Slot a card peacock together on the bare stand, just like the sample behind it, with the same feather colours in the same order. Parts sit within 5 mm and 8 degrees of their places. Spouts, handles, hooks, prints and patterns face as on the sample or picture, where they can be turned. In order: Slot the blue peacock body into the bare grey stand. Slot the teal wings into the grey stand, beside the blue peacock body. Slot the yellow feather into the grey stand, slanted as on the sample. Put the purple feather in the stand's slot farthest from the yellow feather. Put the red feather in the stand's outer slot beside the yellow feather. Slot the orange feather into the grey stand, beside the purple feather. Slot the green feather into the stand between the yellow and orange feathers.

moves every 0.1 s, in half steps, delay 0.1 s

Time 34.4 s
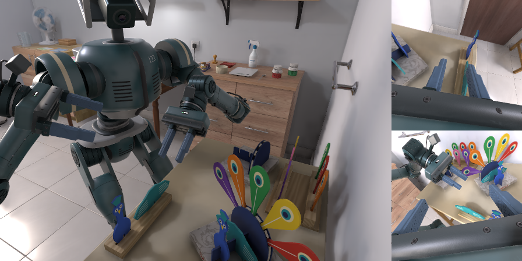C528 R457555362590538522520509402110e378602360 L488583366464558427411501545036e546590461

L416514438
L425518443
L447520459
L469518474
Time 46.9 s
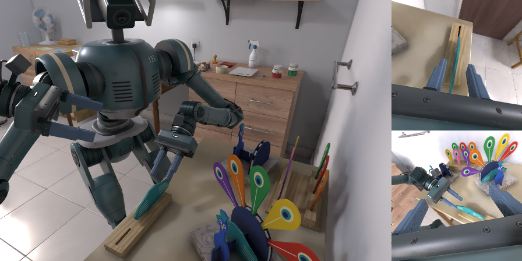C528 R457555362590538522520509402110e378602360 L482607377462557428411500546036e542604473

L493528485
L495518492
L498508495
hold
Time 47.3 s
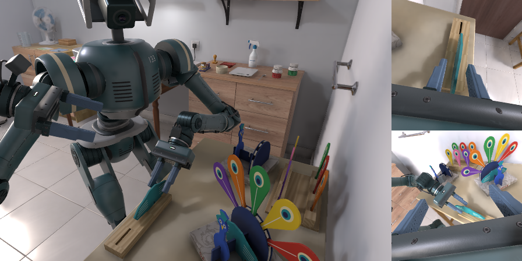C528 R457555362590538522520509402110e378602360 L480612374462557427411500546036e540606473

L500500500
L500500500500500500464
hold
hold
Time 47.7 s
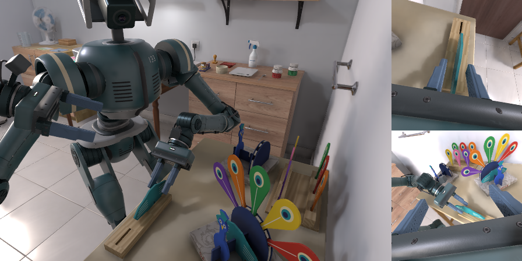C528 R457555362590538522520509402110e378602360 L480612373462557427411500546026e540606473

hold
hold
hold
hold
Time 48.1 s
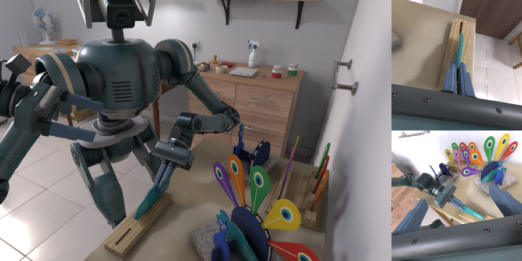C528 R457555362590538522520509402110e378602360 L480612373462557427411500546004e540606473

hold
L500494500
L502488501
L505474504
L512462507
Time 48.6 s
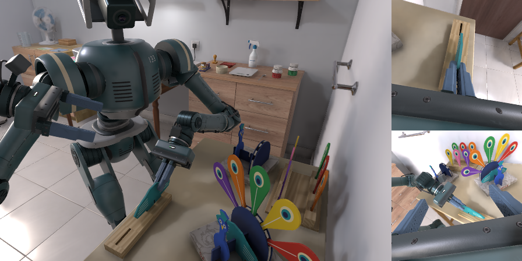C528 R457555362590538522520509402110e378602360 L481609374462557427411500546004e541605472

L534458517
L558454528500504500500
L574456536500506500500
L583458541500508500500
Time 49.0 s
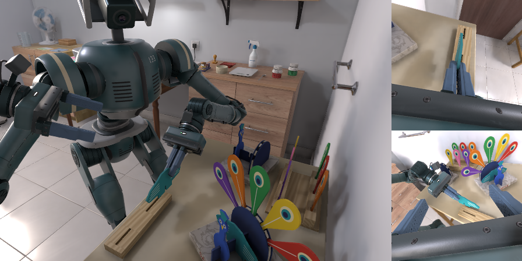C528 R457555362590538522520509402110e378602360 L492599379460557428412500548004e549598478

L584462543500508500500
L586466544500508500500
L588466545500508500500
L585468546500508500500
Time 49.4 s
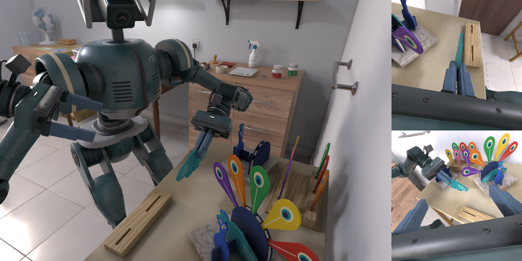C528 R457555362590538522520510402110e378602360 L512591389456558431416500554004e556589493

L584470550500508500500
L583472552500508500500
L583474552500508500500
L583476553502508501500
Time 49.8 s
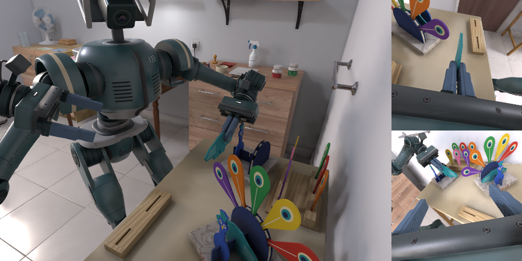C528 R457555362590538522520510402110e378602360 L530585401452558434419500559004e558583506

L583478558502506501500
L581484559500506500500
L575502563500506500500
L567526563500506500500
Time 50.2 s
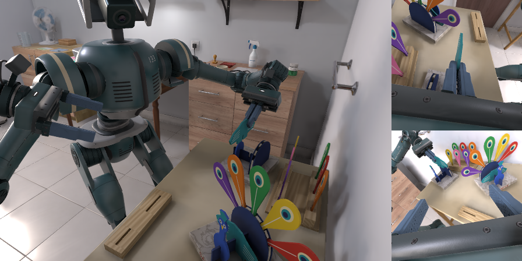C528 R457555362590538522520509402110e378602360 L546582412449558436422500562004e558580513

L542554547
L519574528
L506566513
L501544503
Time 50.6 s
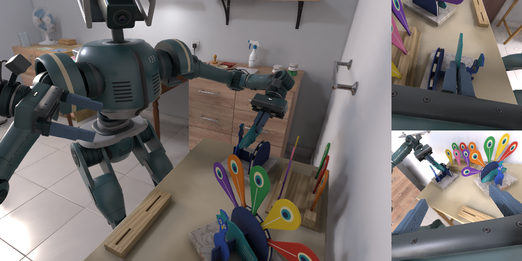C528 R457555362590538522520509402110e378602360 L554596422448557437423500564004e554581523

L500522500
hold
hold
hold
L501502498
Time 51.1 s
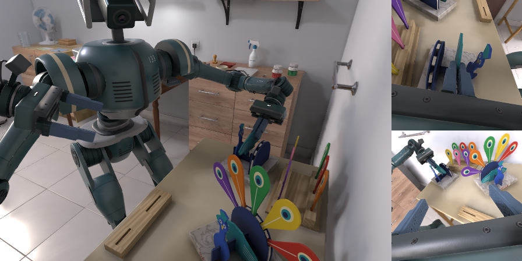C528 R457555362590538522520509402110e378602360 L554598422448558437423500564004e554582524

L501506496
L501508496
L501510498
L500510500
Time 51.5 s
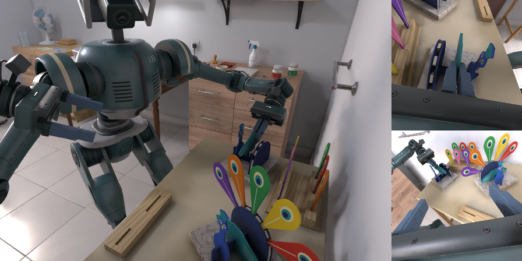C528 R457555362590538522520509402110e378602360 L554600421448558437423500564004e554582523

L500510500
L500510500
L500512500
L500512500
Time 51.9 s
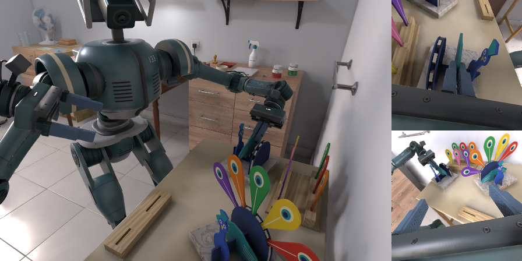C528 R457555362590538522520509402110e378602360 L554602421448558437423500564004e553583523

L500510500
L500510500
L500510500
L500510500
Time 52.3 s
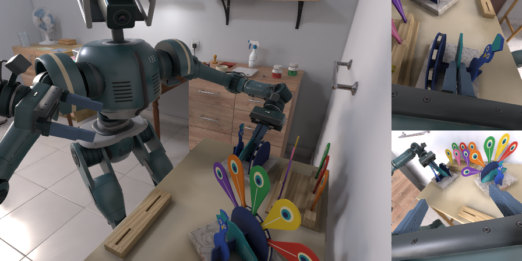C528 R457555362590538522520509402110e378602360 L554605421448558437423500564004e553584523

L500510500
L500512500
L500512500
L500514500
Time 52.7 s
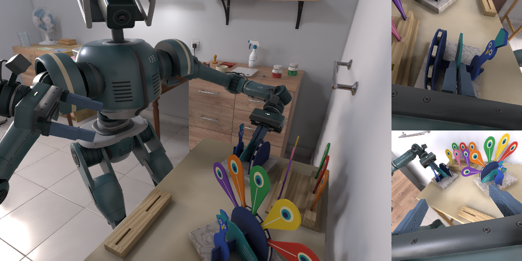C528 R457555362590538522520509402110e378602360 L554607421448558437423500564004e552584524

L500512500
L501512498
L501512498
L500512500
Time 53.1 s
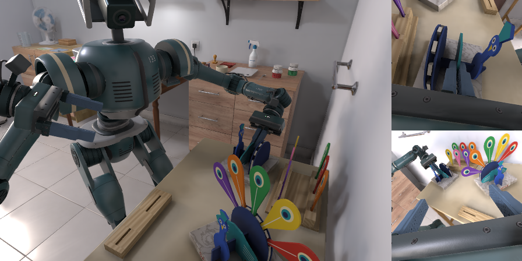C528 R457555362590538522520509402110e378602360 L555609421448558437423500564004e552585523

L500514500
L500512500
hold
hold
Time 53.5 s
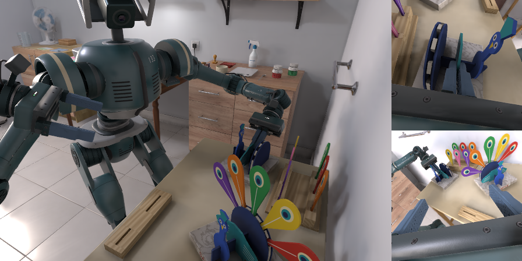C528 R456555362590538522520509402110e378602360 L555610421448557437423500564004e552585524

L500502500500500500500
hold
hold
hold
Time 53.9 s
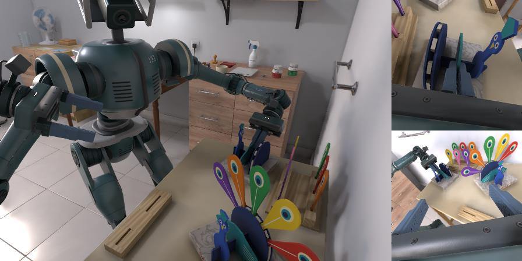C528 R457555362590538522520509402110e378602360 L555610421448557437423501564004e552585524

L500500500
hold
hold
hold
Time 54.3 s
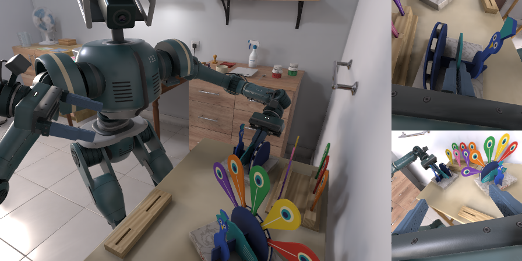C528 R457555362590538522520509402110e378602360 L554610421448557437423500564004e552585524

R511508506500500500460 L500500500500500500512
R525516513500500500460 L500498500500500500518
R547530522500498500460 L503492503502500501500
R568540529498496499460 L505482508
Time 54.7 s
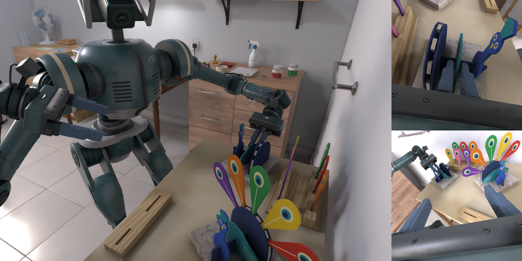C528 R462559365590538523520510403086e379604361 L555609422448558437423500564022e552585524

R578548531496496501460 L510462521
R582550532496496501460 L519444528501498498514
R583550535498496499460e542520502 L542434519500490500500
R583552535498496499500e551526506 L563434504500484500500
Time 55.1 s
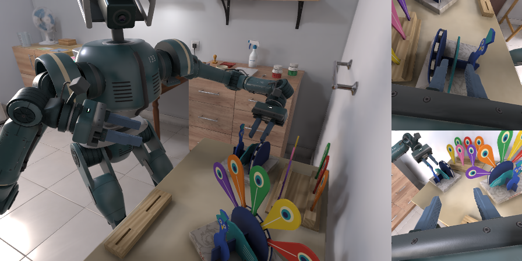C528 R480570373589539525524507403050e385608361 L560598426450558436421500561036e553580527

R583554536496494501500e554526509 L576440479500482500500
R579552539496494501500e555526514 L578450456500480500500
R578552543497496501500e556528521 L574458444500482500500
R577554547497496501500e557530525 L565464443500486500500
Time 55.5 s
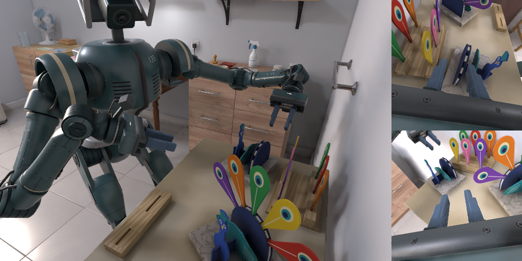C528 R498581382587540528528505404028e398613365 L577586418460558429413500549036e558578515

R575554551496496499500 L545478453
R573552552496496499500 L526492469
R572552554497494501500 L512498485
R572554554497494501500
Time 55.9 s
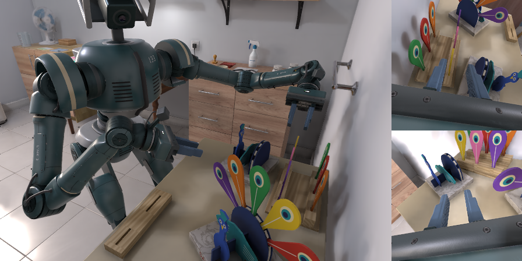C528 R514593394586541530532502405028e409619371 L584583411462558428412500547036e560576505

R571554556497496501500
R570552559497496501500
R566550558497496501500
R559546553
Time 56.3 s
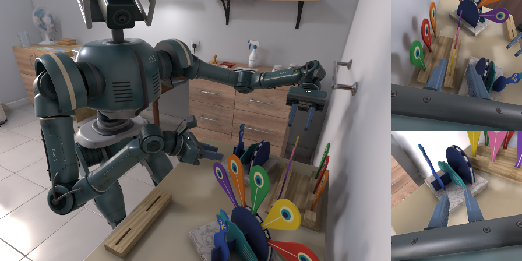C528 R529604407585542532535501406028e420623380 L584583411462558428412500547036e560576505

R543534539
R527522525
R513512511
hold
